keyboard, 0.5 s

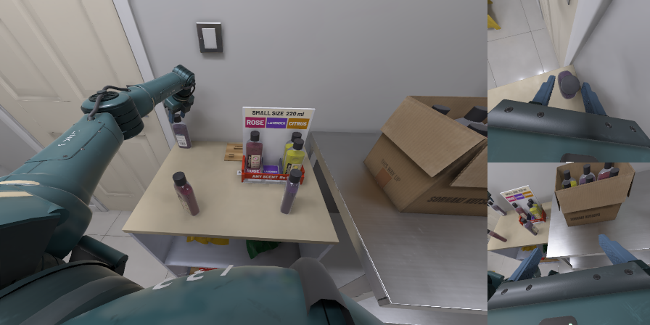R 507 97 -59, -7 59 81, 100 3 6, 110. L -297 341 671, -43 86 28, 54 0 84, 51. Base. Head 20 42. Camera 507, 0 67 74, 100 0 0

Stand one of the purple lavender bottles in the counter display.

L> a1 f2 x45
